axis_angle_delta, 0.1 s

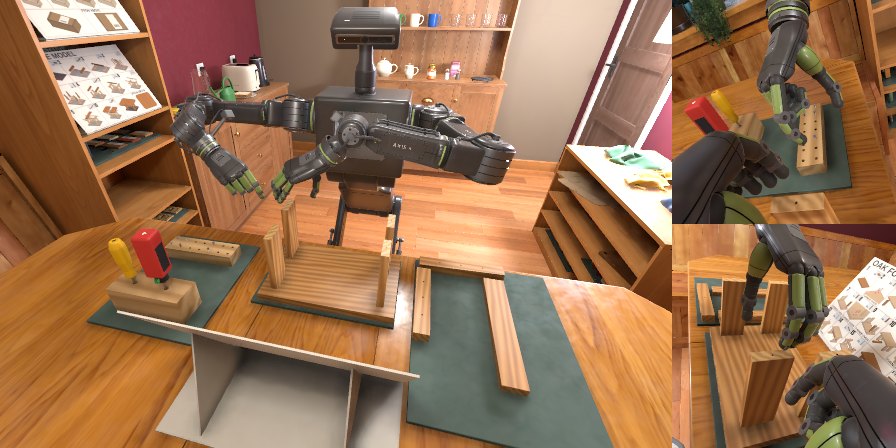R 347 -244 983, -28 32 -91, 59 80 10, 46, tips 15 5 121, 15 88 123, 6 43 74, -10 40 66, -22 39 59. L 370 -109 1005, -17 -21 -96, -39 91 -13, 67, tips 15 -6 124, 21 -88 125, 4 -88 125, -13 -88 121, -27 -90 109. Base. Camera 1055 164 1397, -81 -20 -56, -24 97 0

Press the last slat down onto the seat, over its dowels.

right position: -0.5 -0.1 0.9; rotation: 0.22 0.93 0.29 0.1; gripper: 4.6; thumb: 0.0 0.0 0.0; index: 0.1 0.1 0.0; middle: -0.1 0.0 -0.1; ring: 0.0 0.0 0.0; little: 0.1 0.0 -0.1
left position: 0.0 0.5 0.0; rotation: -0.18 0.60 0.78 7.4; gripper: 6.8; thumb: 0.0 0.1 0.0; index: 0.0 -0.1 -0.1; middle: 0.0 0.0 0.0; ring: 0.0 0.0 0.0; little: 0.0 0.0 0.0
base: 0.0 0.0 0.0
